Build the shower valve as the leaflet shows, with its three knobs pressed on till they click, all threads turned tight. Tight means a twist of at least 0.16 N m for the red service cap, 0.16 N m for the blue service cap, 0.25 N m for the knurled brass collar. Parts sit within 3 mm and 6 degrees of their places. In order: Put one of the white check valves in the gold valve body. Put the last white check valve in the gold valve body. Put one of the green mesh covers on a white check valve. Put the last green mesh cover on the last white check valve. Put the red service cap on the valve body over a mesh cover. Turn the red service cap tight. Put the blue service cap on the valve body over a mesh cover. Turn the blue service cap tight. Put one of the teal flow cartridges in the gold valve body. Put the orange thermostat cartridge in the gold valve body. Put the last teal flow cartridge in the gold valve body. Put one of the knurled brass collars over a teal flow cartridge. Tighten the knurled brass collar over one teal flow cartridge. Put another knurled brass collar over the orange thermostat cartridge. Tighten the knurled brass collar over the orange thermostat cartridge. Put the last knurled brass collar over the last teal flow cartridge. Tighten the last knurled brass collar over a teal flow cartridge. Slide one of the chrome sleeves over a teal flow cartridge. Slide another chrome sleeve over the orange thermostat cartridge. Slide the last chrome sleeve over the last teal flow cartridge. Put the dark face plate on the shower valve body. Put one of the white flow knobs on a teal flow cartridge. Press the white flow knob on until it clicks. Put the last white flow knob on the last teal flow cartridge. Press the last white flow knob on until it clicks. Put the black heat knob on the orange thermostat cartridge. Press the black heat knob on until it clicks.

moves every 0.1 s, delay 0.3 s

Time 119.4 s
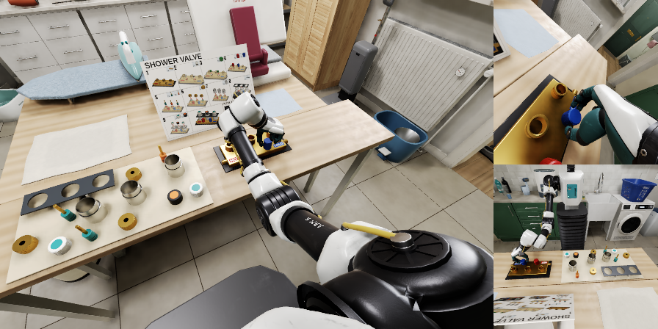C551 R524644393500600500580500561040t515519624i524573625m506574625r490541561l478539556e527618302

R499498499500443501500r500500502l501500501
R499498499500443501500l501500501
R500498499500443501500
R500498499500443501500l500500501
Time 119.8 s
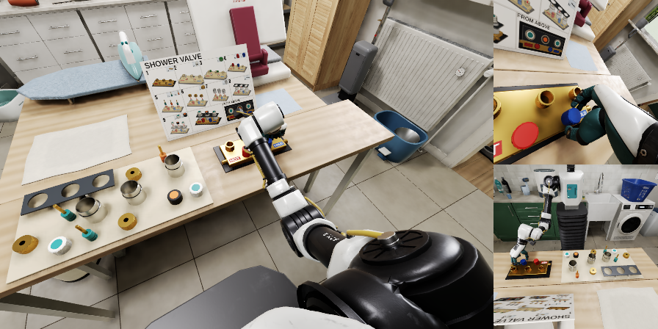C551 R523644393501600500515500599039t515520624i524573625m507574625r490540565l478539558e545623297

R500498499500443501500
R500498499499443501500
R500497500499444501500t500504500i500496500m500495500
R500497500499446501500
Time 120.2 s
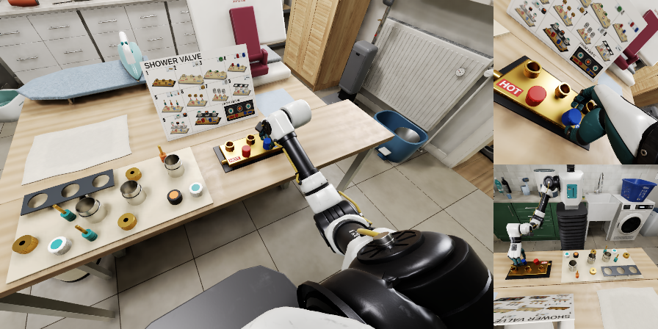C551 R523644393501600500443501582039t515520624i524573625m507574625r490540566l479539559e562615302

R500497499500448501500t500504500i500496500m500495500
R499497498500463501500t500504500i500496500m500495500
R499497498500484501500i500496500m500495500
R501498498500514500500t499499500i500496500
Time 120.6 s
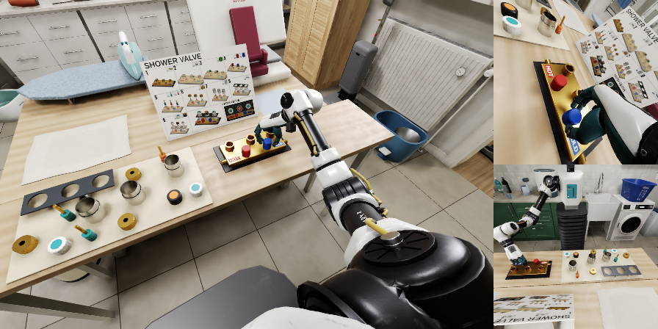C551 R523644393501600500403501522032t516523624i524570625m507570625r490540566l478539560e557605315

R501498498500537499500t500511498i499497499m499496498r500501499l500500499
R501498498500551499500t502524493i498491497m499490495r500500497l501500497
R500498499500555500500t504534487i497485495m499483492
R500498499501557500500i498484495r500500497
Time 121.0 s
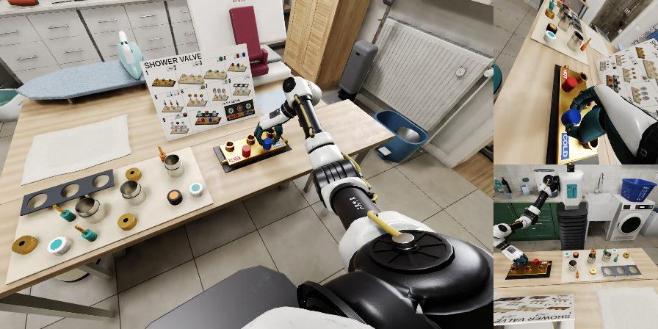C551 R523644393500600500401500512029t515523624i524567625m507567626r490540566l478539560e559606313

R499498499501557500500t504532487i498482494m499481492r500500497l501500498
R499498499501558500500l500500498
R499498499501558500500r500500497l500500498
R500498499500558499500t504530488i497484495m500483493r500500497l500500498
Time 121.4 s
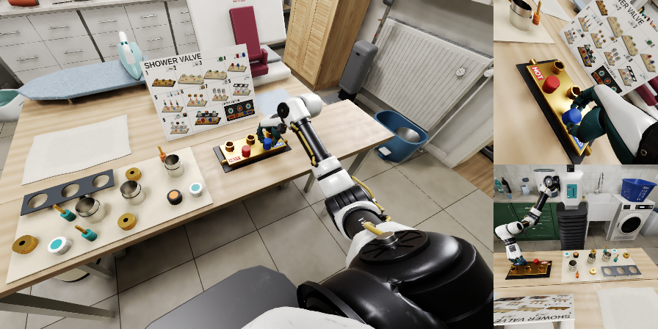C551 R523644393500600499433501574025t515528624i524567625m506567625r490540562l479539557e562616301

R500498500500558499500t503528490i497485496m501485494l500501498
R500498500500558499500t502526491i497486496m501486494r500501498l500501498
R500498499500557499500t501524492i498487496m500487495l500501498
R500498499500557499500t501522493i499488497m500489496r500501499
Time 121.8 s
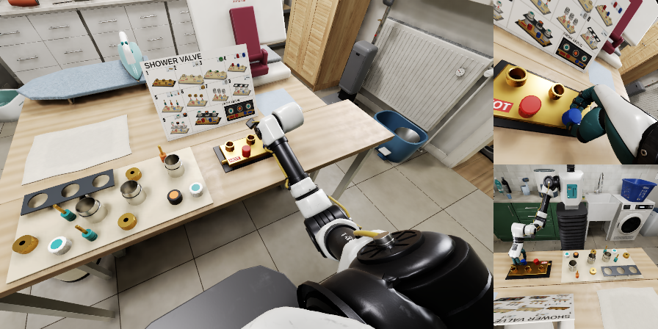C551 R523644393499600499504501600024t516527624i524567625m505566625r490540559l479540554e544623297

R500498499500559499500t500520494i499489497m500490496r499501499l500501499
R500498499500558499500t500519494i498490497l500501499
R500498499500557499500t501518495r500501499
R500498499500552499500t502520494r500501499
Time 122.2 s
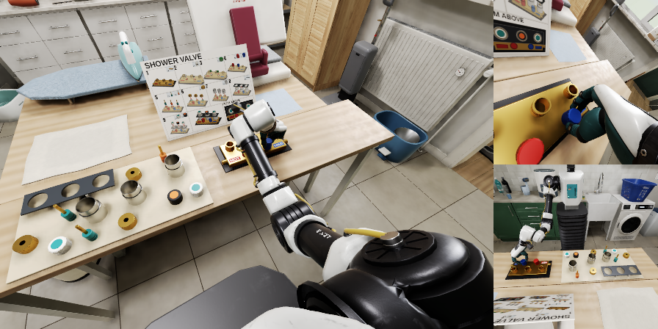C551 R524644393499600500572501569025t516526624i524567625m506566625r490541557l478541552e526618303

R500497499500546500500t503527491i498487497m499487495r500502499
R500497499500540500500t503529490i498486496m499486494
R500497498500529500500t502513497i499494499m500493498r499500500
Rt500499500i500501500m501500500r500499500
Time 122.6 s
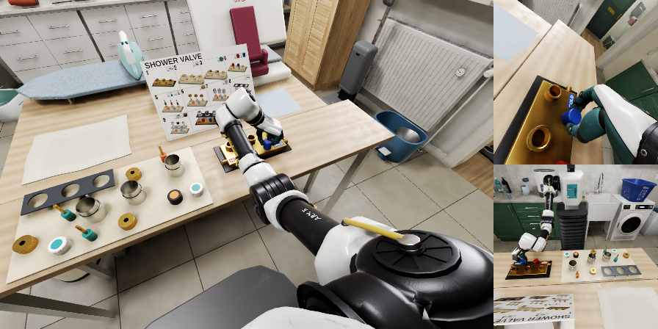C551 R524644393500600500600500504026t515526624i523566625m507566625r490542556l478542551e516602315

R500498498501493500500t501497500i500503500m500503500
R500498498501476500500t500495500i500505500m500504500
R500499498500464500500t501495500i500506500m500507500r500499502l500499501
R499498498500456500500i500504500m500506500r500499506l501498505
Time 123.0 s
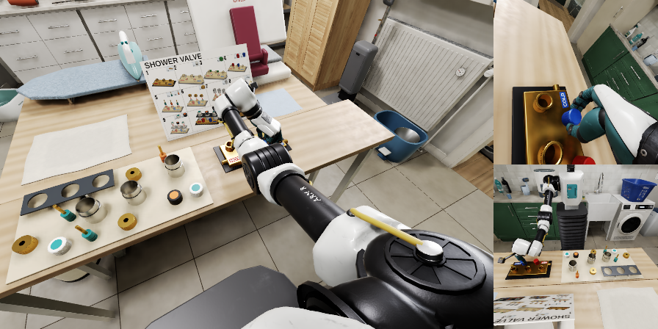C551 R524644393500600500596500472028t514524624i523567626m507567626r490542556l478542551e514595320

R499499499500448500500t500498500m500503500r500499505l500499504
R500499498500444500500l500499503
R501498499500442500500r500500502l500500502
R500498499500443500500t500501500r500500502
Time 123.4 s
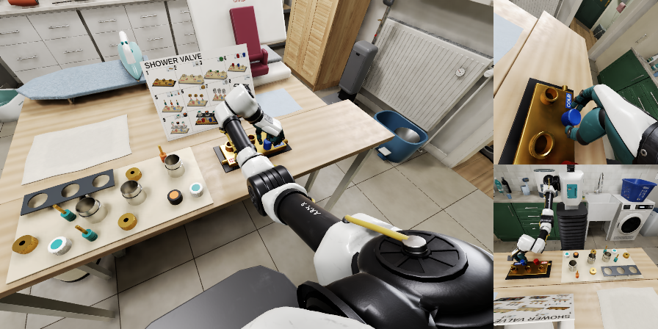C551 R523644393500600500598500521039t515519624i523573625m507574626r490541560l478540554e520611309

R500498499501443500500i500501500r500500502l501500502
R500498498501442500500r500500502
R500498498501442500500r500500502l500500502
R499498499500443500500r500500502l500500502
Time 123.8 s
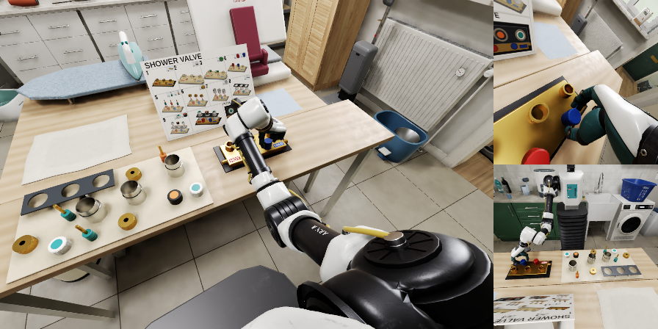C551 R523644393500600499557501582039t515519624i523573625m507574626r490541563l478540556e534622299

R499498499500444500500r500500502
R500498499499443500500
R500498499499443501500l501499501
R500498499499444501500
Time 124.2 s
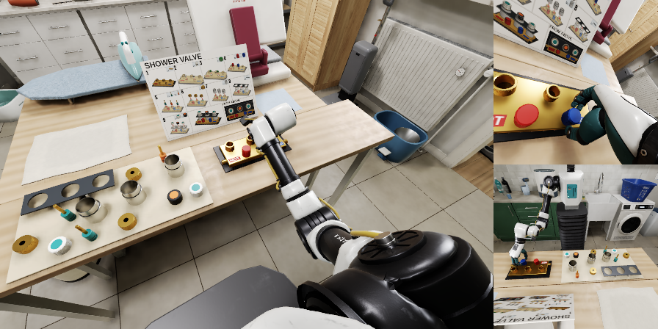C551 R523644393501600500484500599039t515520624i523574625m507574626r490541565l478540559e553621298

R500497500500445501500t500502500i500497500m500497500
R500497500500445501500t500505500i500495500m500494500
R500497500499446501500i500495500
R500497499499458501500t500504500i500495500m500494500
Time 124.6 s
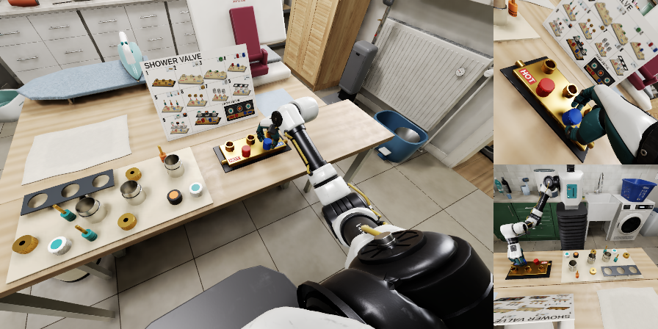C551 R523644393501600500421501561039t515520624i523574625m507574626r490540566l479539560e563612306

R499497498500478501500t500504500i500495500
R500498497500493500500t500501500i500499500m500499499
Rt501514496i499494498m499494497r500500498l500501498
Rt502527491i499488496m499488494r500500497l500500497
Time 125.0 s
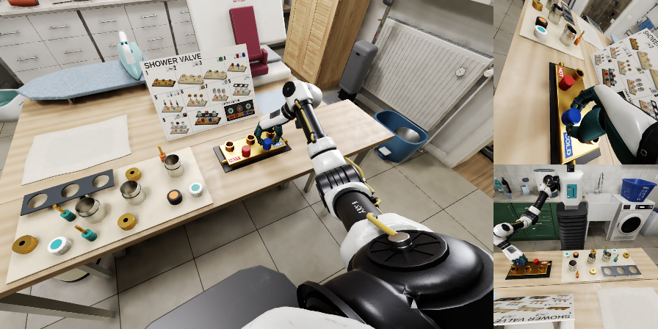C551 R523644393500600500400500503029t515524624i523568626m507567626r490540566l479539560e555602317

R500498498500505500500t503533487i498484495m499483493l501500497
R500498499500522500500i498484495r500500497l501500497
R500498498500541499500t504532487i498483494m500482493r500500497
R499498498501553499500m500483493l500500498
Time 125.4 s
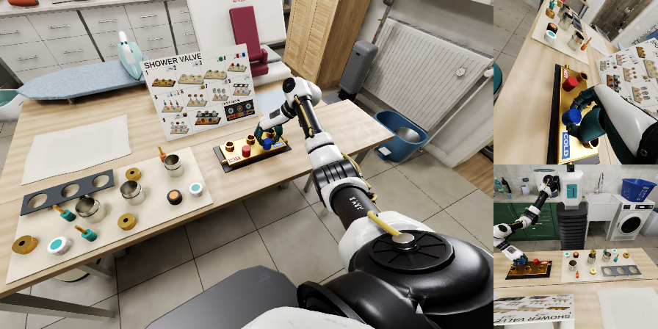C551 R523644393500600500400500501025t515527624i524567625m506566625r490540564l479539558e555603317

R499498498501555500500t504531488i497483495r500500497l500500498
R499498499501555500500t504528489i497485495m500484493l500500498
R499498499500556500500t504525491i497487496m500486494r500501497l500501498
R499498499500557500500t503522493i498489497m500488496r500501497l500501498
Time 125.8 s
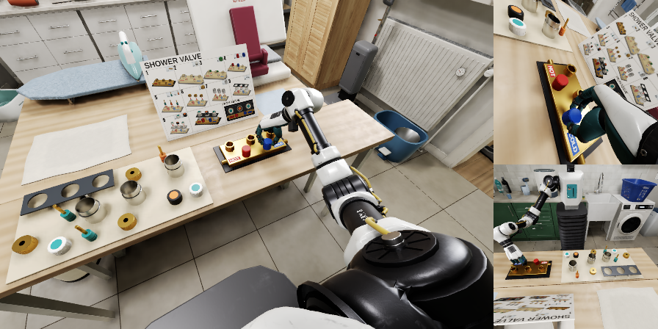C551 R523644393501600500414501551024t514528624i525566625m506566625r490540561l479539555e563612305

R499498499500558500500t503520494i498490497m499489496
R499498499500558499500t503519494r499501498l500501499
R500498499500558499500t503517495i498491497l500501499
R500498499500557499500t503519494r499501499
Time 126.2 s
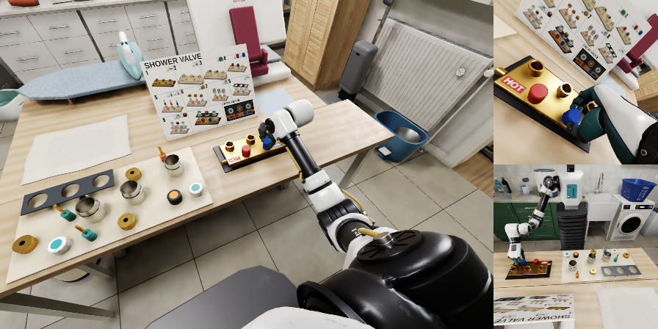C551 R523644393500600500471500596025t514527624i524566625m507567625r490541558l479540552e553621297

R500498499500558499500t503524492i498488496m500487495r500502499l500501499
R499498499500557499500t503531488i498485495m500485493
R499497499500557499500t503533487i498484495m500484493
R500497499500558499500
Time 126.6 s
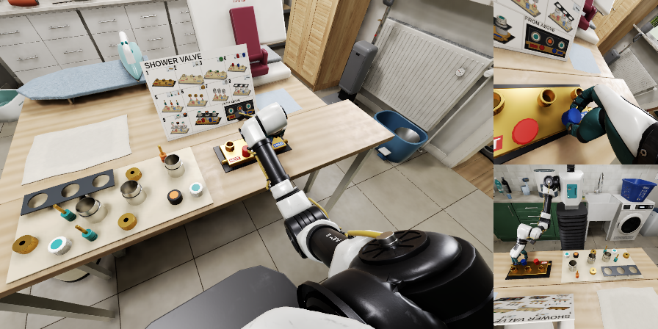C551 R524644393499600500545501589025t516527624i524566625m506566625r490542556l478541551e533622299

R500497499500557500500
R500497499500551500500t504531488i497486496
R500497499500544500500t504528490i497488496m499486495
R500497499500539500500t504521493i498491497m499490496
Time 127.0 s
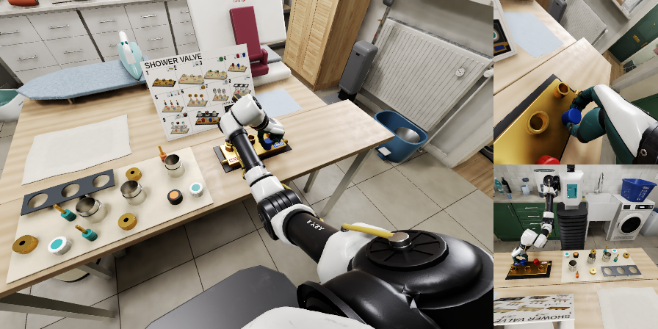C551 R524644393500600500594500533024t514527624i524565625m507566625r490543556l478542551e519610310

R500497498500526500500t501508498i500496499m500496499
R500497498500510500500t500499500i501500500m501501500
R500498498500489500500t500497500i501503500m501503500
R500498499500473500500t500496500i500505500m500505500
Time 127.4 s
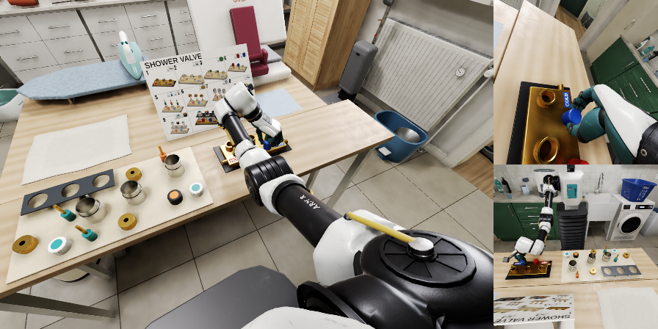C551 R524644393500600500597500477025t514527624i524566625m506566625r490543556l478542551e514594320

R500498498500462500500t501494500i499508500m500507499r500499502l500499501
R499498498500454500500t501494500i499505500r500498506l501498505
R499499498500445500500t501497500m500503500r500498504l500498504
R500499498500440500500t501500500r500498507l501498506
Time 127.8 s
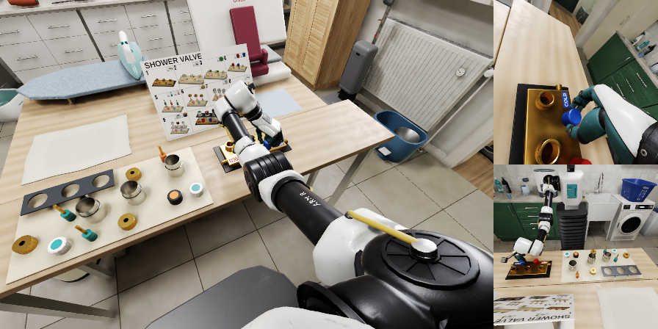C551 R524644393500600500600500494033t514522624i525570625m507570625r490543556l478542551e516603314

R501498499500438500500
R500498499500438500500m500499500r500499505l501500504
R499498499501438500500r500500502l500500502
R499498499501438500500
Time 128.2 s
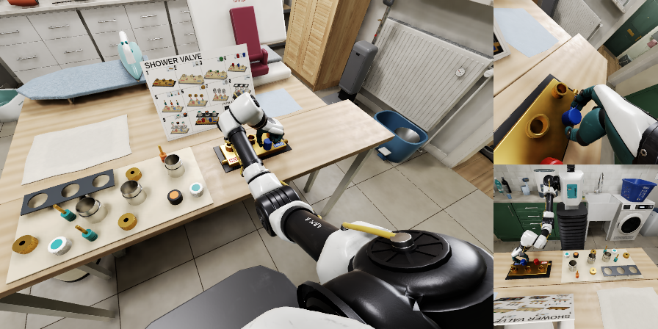C551 R524644393500600499579500561041t515519624i524574625m507575625r490540562l478539556e528619301

R500498499500437500500
R500498499500438501500
R500498499499439501500
R499498499499441501500
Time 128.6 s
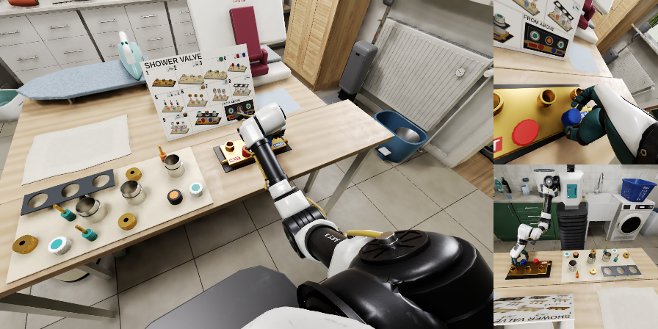C551 R523644393501600500508500600040t515519624i524574625m507574625r490540566l478539559e547623297

R499497499500443501500
R500497499500445501500t500511500i500489500m500488500
R500497499499446501500
R500497499499453501500t500511500i500490500m500493500
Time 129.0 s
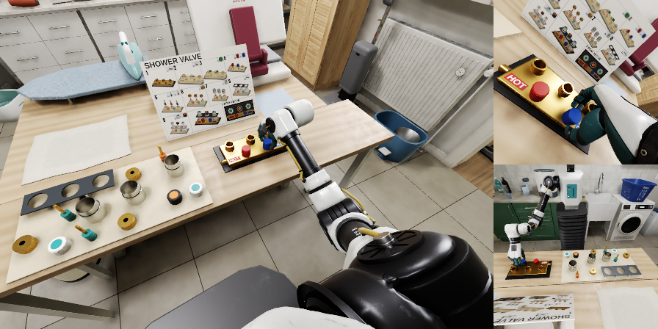C551 R523645393501600500434501575040t515519624i524574625m507574625r490540566l478539559e562614303

R500497499499470501500t500501500i499499500m500498499
Rt501516495i498493497m499493496r500500498l501501499
R500498498t502528489i498487495m499486493r500500497l501501497
Rt502534486i498483494m499484492
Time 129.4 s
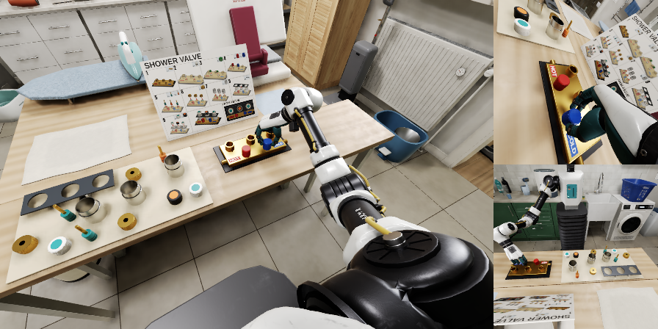C551 R523644393500600500402500518027t516525625i524567626m507567626r490540566l478539559e558605314

Rt503532487r500500497l501500498
R499497499501514500500t503533487i497482494m500482493r500500497l500500498
R499497499501532500500t503532487l500500498
R500497498501547500500m500483493r500500497l500500498
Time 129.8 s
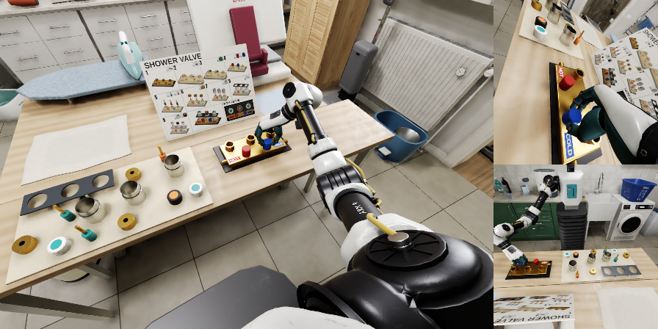C551 R523644393500600500401500513024t515527624i524567625m506566625r490540563l479540557e557605314

R500497498500551500500l500501498
R500497499500552500500r500501497l500501498
R499497499500552500500
R499497499501552500500l500501498
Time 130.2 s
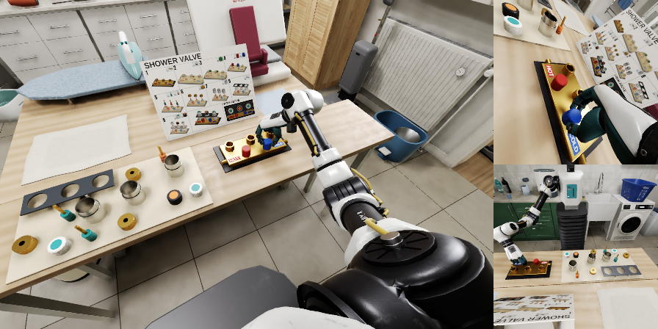C551 R523644393500600500415500553024t515527624i524567625m507566625r490540560l479540554e563612305

R499497499500552500500r500501499
R499497499500552499500
R500497499500552499500
R500497499500544499500r499501499
